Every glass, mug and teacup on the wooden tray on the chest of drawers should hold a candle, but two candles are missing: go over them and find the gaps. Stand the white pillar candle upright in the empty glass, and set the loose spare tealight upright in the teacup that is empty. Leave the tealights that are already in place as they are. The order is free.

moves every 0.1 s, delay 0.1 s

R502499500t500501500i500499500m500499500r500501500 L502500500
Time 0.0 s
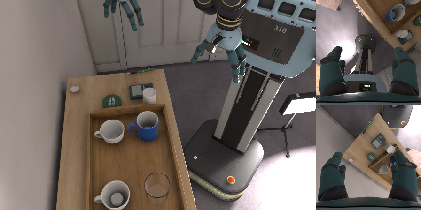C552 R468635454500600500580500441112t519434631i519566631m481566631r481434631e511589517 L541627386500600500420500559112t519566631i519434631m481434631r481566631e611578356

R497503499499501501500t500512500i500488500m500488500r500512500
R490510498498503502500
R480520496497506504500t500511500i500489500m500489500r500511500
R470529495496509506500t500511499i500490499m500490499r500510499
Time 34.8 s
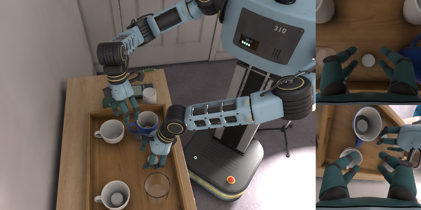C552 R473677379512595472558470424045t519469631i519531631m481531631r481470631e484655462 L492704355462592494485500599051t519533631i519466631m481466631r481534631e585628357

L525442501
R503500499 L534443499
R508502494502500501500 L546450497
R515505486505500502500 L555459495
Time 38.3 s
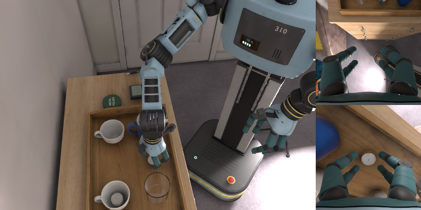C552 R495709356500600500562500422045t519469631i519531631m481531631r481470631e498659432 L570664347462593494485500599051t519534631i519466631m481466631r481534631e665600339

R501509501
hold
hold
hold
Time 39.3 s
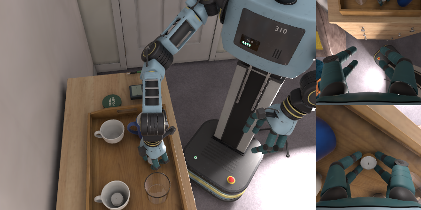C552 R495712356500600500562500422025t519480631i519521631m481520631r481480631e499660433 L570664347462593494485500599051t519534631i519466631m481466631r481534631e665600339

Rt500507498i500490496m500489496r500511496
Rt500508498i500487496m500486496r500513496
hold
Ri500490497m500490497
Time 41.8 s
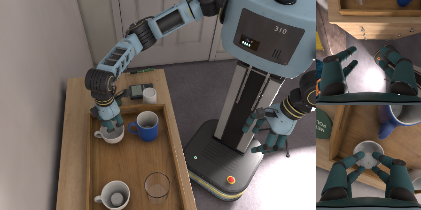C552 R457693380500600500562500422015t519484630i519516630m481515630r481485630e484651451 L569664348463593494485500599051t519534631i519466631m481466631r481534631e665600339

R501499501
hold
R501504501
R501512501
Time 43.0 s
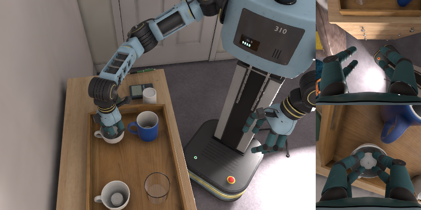C552 R458702380500600500562500422015t519484630i519516630m481515630r481485630e485654452 L569664348463593494485500599051t519534631i519466631m481466631r481534631e665600339

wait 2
R501499501
hold
Rt499503499i500495499m500496499r500505498
R501498501t500500499i500499500m500499500r500499500
R501497501t500498500i500502500m500502500r500498500
Rt500496500i500504500m500504500r500496500
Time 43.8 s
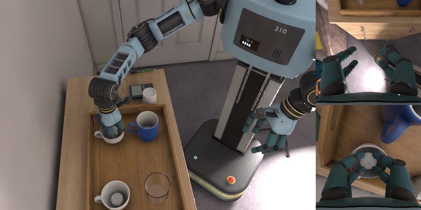C552 R458702380500600500562500422017t519484630i519517630m481515630r481484630e485654452 L569664348463593494485500599051t519534631i519466631m481466631r481534631e665600339

R501492501
R501483501
R500476501t500499500r500498500
R500474501t500498500i500501500m500502500r500498500
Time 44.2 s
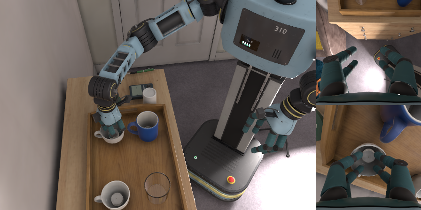C552 R458700380500600500562500422024t519480630i519520630m481519630r481481630e485653452 L569664348463593494485500599051t519534631i519466631m481466631r481534631e665600339

R501478501t499498501i500502501m500503501r500498501
Rt499498501r500498501
hold
Ri500501500
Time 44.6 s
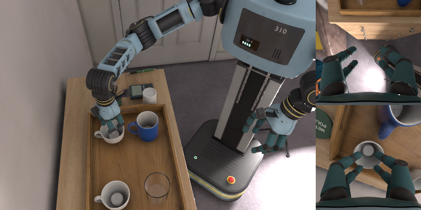C552 R458692380500600500562500422028t519478631i519522631m481521631r481478631e484651451 L569664348463593494485500599051t519534631i519466631m481466631r481534631e665600339

Rm500501500
hold
R501497501t500494500i500506500m500506500r500494500
R503488503t500482500i500518500m500518500r500482500
R506478508500499500500t500482500i500518500m500519500r500481500
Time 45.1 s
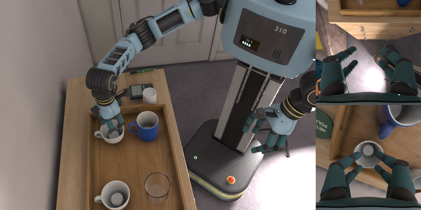C552 R458692380500600500562500422035t518474631i519525631m481525631r481475631e484651451 L569664348463593494485500599051t519534631i519466631m481466631r481534631e665600339

R516472520499497501500t500487500i500514500e492491523
R527471532498494502500e488486542
R536475544497492502500e489485555
R542479551497490502500m500501500
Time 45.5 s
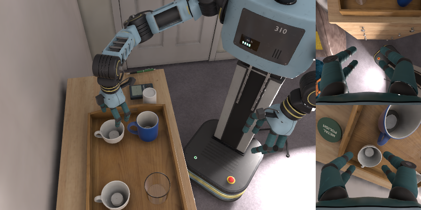C552 R463683387497600498565500424066t518459631i519541631m481541631r481459631e481648458 L569664347463593494485500599051t519534631i519466631m481466631r481534631e665600339

R545482554498490501500
R546484554498490501500
R546487554498490501500
R545492553498490502500
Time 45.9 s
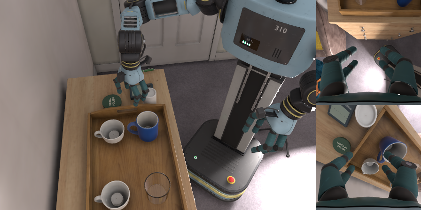C552 R477677404494600493573500432067t518458631i519542631m481542631r481458631e480643479 L569664348462593494485500599051t519534631i519466631m481466631r481534631e665599339

R540507547499491501500
R533523538499492501500
R522531524
R512529513
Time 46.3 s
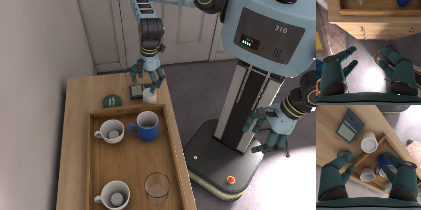C552 R489680419492599490580501440067t518458631i519542631m481542631r481458631e484630499 L570664348462593494485500599051t519534631i519466631m481466631r481534631e664599339

R505519505
hold
hold
hold
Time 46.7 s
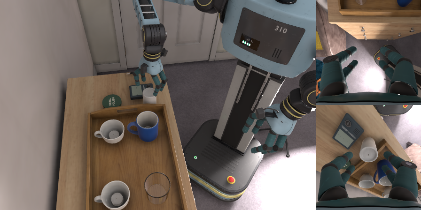C552 R491686421493599490580500441067t518458631i519542631m481542631r481458631e485627502 L569664348463593494485500599051t519534631i519466631m481466631r481534631e664599339

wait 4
R501499500
hold
hold
R501500500
hold
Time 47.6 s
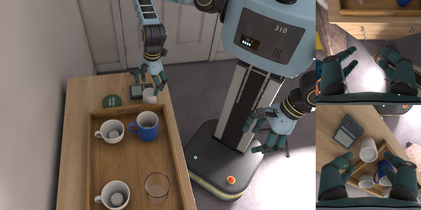C552 R491686421493599490581500441067t518458631i519542631m481542631r481458631e485627502 L569664348463593494485500599051t519534631i519466631m481466631r481534631e664599339

hold
hold
R501506500
R501514500
R501520500
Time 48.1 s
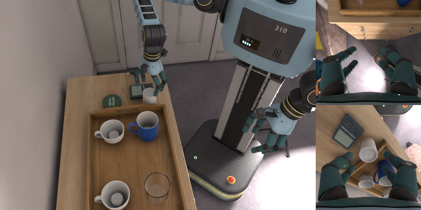C552 R491687420493599490581500441067t518458631i519542631m481542631r481458631e485628501 L569664348463593494485500599051t519534631i519466631m481466631r481534631e664599339

R501521500
R501519500
R501514500
R501509501
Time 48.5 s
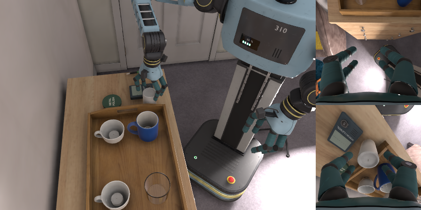C552 R491694420493599490580500441067t518458631i519542631m481542631r481458631e485630501 L569664348463593494485500599051t519534631i519466631m481466631r481534631e664599339

hold
hold
hold
Rt500506500i500494500m500494500r500505500
Rt500512500i500488500m500488500r500512500
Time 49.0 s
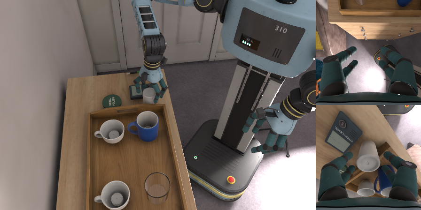C552 R491696420493599490580500441067t518458631i519542631m481542631r481458631e485631501 L569664348463593494485500599051t519534631i519466631m481466631r481534631e664599339

R501499500t500512500m500488500
Rt500512500i500488500m500488500r500512500
Rt500502500i500497500m500497500r500503500
Rt500507498i500490498m500490498r500510498
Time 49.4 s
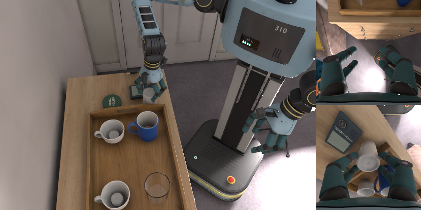C552 R491696420493599490580500441046t518469631i519532631m481532631r481468631e485631501 L569664348463593494485500599051t519534631i519466631m481466631r481534631e664599339

Rt500511496i500483495m500482495r500518495
Rt500516495i500477492m500477492r500523492
Rt500514496i500479493m500478493r500521493
hold
Rt500512497
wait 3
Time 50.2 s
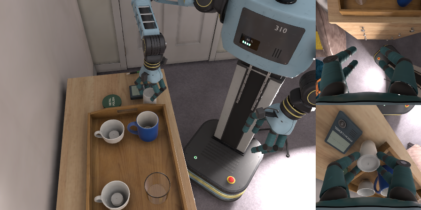C552 R491696420493599490580500441034t519475630i519525630m481526630r481474630e485631501 L569664348463593494485500599051t519534631i519466631m481466631r481534631e664599339

hold
hold
R501498501
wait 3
R501488501
R501476501
R501461501
R501449500
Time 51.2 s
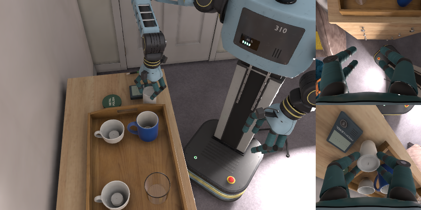C552 R491693420493599490580500441034t519475630i519525630m481526630r481474630e485630501 L569664348463593494485500599051t519534631i519466631m481466631r481534631e664599339

R502442497
R502440492
R503447480
R503456467e482537442
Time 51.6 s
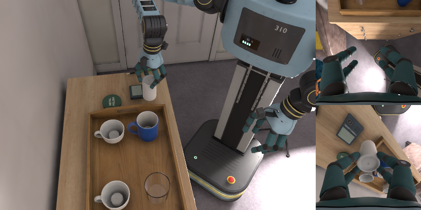C552 R491675419493599490580500441034t519475630i519525630m481526630r481474630e484628500 L569664348463593494485500599051t519534631i519466631m481466631r481534631e664599339

R505470453e482530430
R506483444e485514429
R507492439e490500431
R507496438e494488437
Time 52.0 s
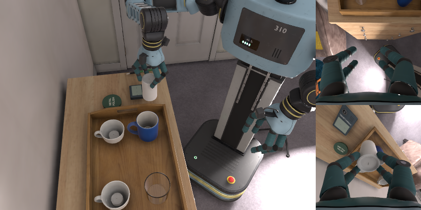C552 R492664406494599490580499441034t519475630i519525630m481526630r481474630e479638480 L569664348463593494485500599051t519534631i519466631m481466631r481534631e664599339

R507497438e498482441
R507498439e502479444
R506499439
R506499439
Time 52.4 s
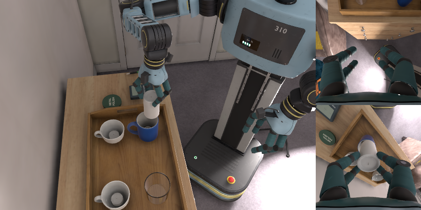C552 R494663385493599491581500441034t519475630i519525630m481526630r481474630e477633459 L569664348463593494485500599051t519534631i519466631m481466631r481534631e664599339

R506499438
R506499438
R506499438
R506500439
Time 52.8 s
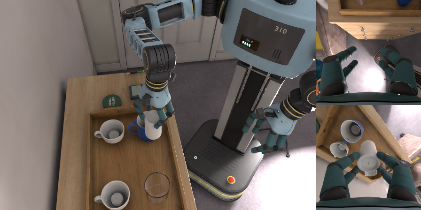C552 R496663364493599492581500441034t519475630i519525630m481526630r481474630e483630440 L569664347463593494485500599051t519534631i519466631m481466631r481534631e664599339

R506499439
R506500439
R506501441
R505504446
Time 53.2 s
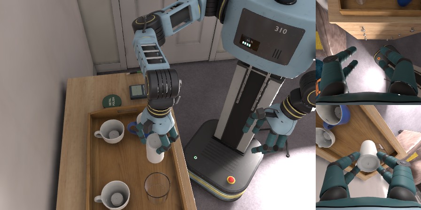C552 R497663343494599492581500441034t519475630i519525630m481526630r481474630e494626422 L569664347463593494485500599051t519534631i519466631m481466631r481534631e665599339

R504508459
R503511473
R502509487
hold
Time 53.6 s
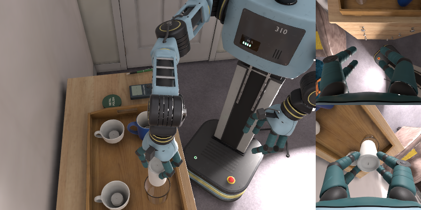C552 R499665327494599491581500441034t519475630i519525630m481526630r481474630e512622408 L570664347463593494485500599051t519534631i519466631m481466631r481534631e665599339

hold
R499500502
hold
hold
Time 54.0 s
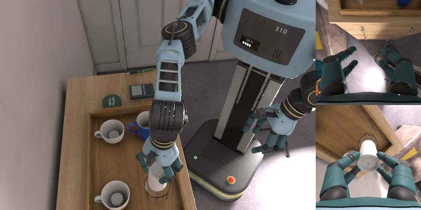C552 R499667326493599490581500441034t519475630i519525630m481526630r481474630e515622407 L570664347462593494485500599051t519534631i519466631m481466631r481534631e665599339

hold
hold
R500508503
R500517503
R500527503
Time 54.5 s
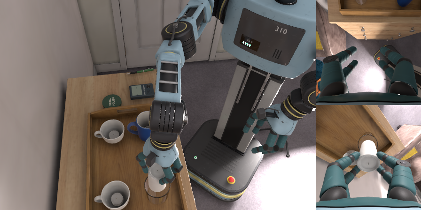C552 R499668325493599490581500441034t519475630i519525630m481526630r481474630e515622407 L570664347462592494485500599051t519534631i519466631m481466631r481534631e665600339

R500532503
R501535504
R501534504
R501530504
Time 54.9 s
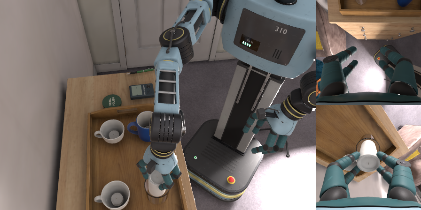C552 R499679326493599490580500441034t519475630i519525630m481526630r481474630e513627407 L570664347462592494485500599051t519534631i519466631m481466631r481534631e665600339

R500524503
R500517503i501480493m501479493r501520494
R500512503
R500507503
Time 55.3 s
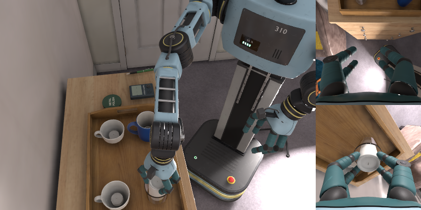C552 R499688326493599490581500441034t519475630i519525630m481526630r481474630e513632408 L570664347462592494485500599051t519534631i519466631m481466631r481534631e665600339

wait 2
Ri501480494m501479493r501520494
hold
Ri501480494m501479493r501520494
Ri501480494m501479493r501520494
Ri501480494m501479493r501520494
R500498504i501480494m501479493r501520494
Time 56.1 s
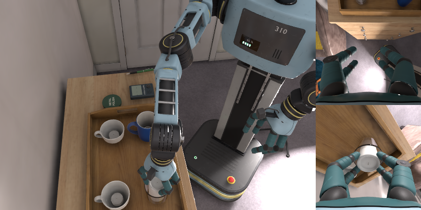C552 R499689326493599490580500441034t519475630i519525630m481526630r481474630e513633408 L570664347462592494485500599051t519534631i519466631m481466631r481534631e665600339

Ri501480494m501479493r501520494
R500499504i501480493m501479493r501520494
Ri501480493m501479493r501520494
Ri501480493m501479493r501520494
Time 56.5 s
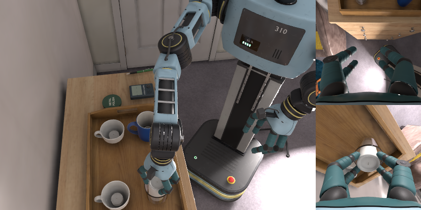C552 R499689326493599490580500441034t519475630i519525630m481526630r481474630e513633408 L570664347462592494485500599051t519534631i519466631m481466631r481534631e665600339

Ri501480494m501479493r501520494
Ri501480494m501479493r501520494
Rt500506499i501489497m501488497r501511497
Rt500501500i500499500m500499500r500501500
Rt500498500i500502500m500502500r500498500
Rt500496500i500504500m500504500r500496500
Rt500491500i500510500m500509500r500491500
Rt500477500i500525500m500523500r500477500
Rt500474500i500533499m500523500r500476500
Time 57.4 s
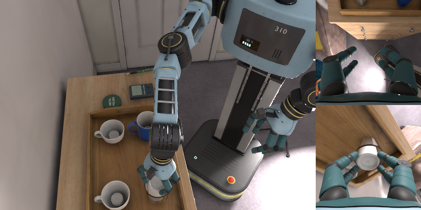C552 R499689326493599490580500441042t519470630i519528630m481531631r481469631e512633408 L570664347462592494485500599051t519534631i519466631m481466631r481534631e665600339

Rt500483500i500520500m500517500r500483500
Rt500494500i500507500r500493500
hold
Rm500501500
